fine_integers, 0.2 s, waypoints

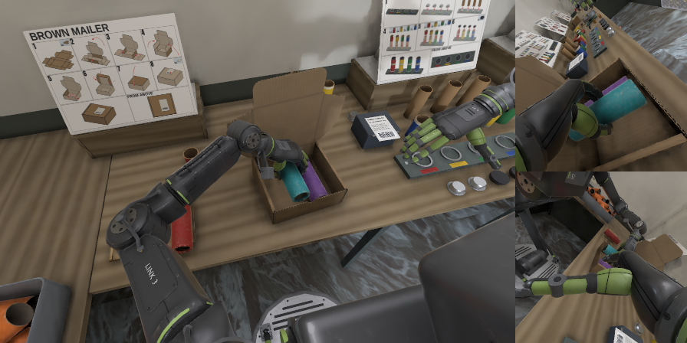R 373 -323 205, -3 20 -98, -9 98 20, 96, tips 106 -16 70, 22 113 121, 4 117 123, -13 115 119, -30 108 100. L 474 6 97, 1 -10 -99, -10 99 -10, 49, tips 15 -14 124, 23 -78 126, 6 -78 125, -10 -43 56, -22 -41 51. Base. Camera 82 173 686, 58 -10 -81, -21 -98 -3
37264,-32251,20490,1507,-31025,-3096,9600,10642,-1634,7034,2180,11278,12129,389,11694,12323,-1328,11526,11914,-2978,10756,10025,47390,582,9734,-1560,31310,-1597,4896,1524,-1371,12448,2317,-7763,12560,583,-7770,12546,-975,-4331,5578,-2176,-4133,5094,0,0,0

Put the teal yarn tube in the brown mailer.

37290,-32215,20494,1507,-31024,-3082,9600,10611,-1592,7021,2181,11405,12054,395,11647,12351,-1306,11427,11927,-3002,10913,9887,47805,101,4497,-1570,31266,-1554,3464,1621,-3464,12126,2238,-6720,12426,633,-6637,12303,-985,-4353,5558,-2142,-4135,5096,7,-14,-10
